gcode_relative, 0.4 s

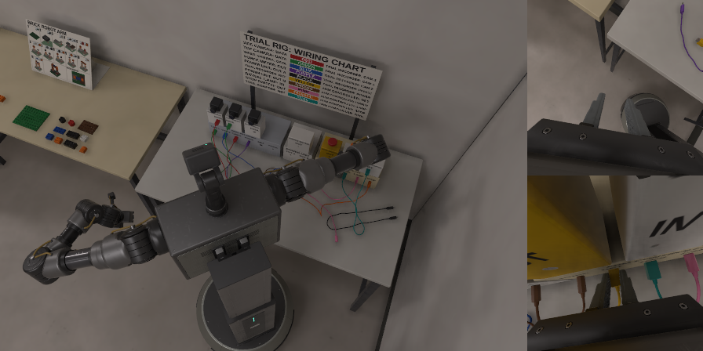R 294 -619 72, 34 -35 -87, -71 -71 0, 17. L 391 343 209, 34 -16 -93, -42 -91 0, 36. Base. Camera -497 71 1874, 44 -18 -88, -40 -92 -1

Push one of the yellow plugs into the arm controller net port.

T1 G91 G1 X-0.8 Y2.6 Z0.1 A0.0 B0.0 C0.0 S0.0
T2 G91 G1 X-0.4 Y0.4 Z0.0
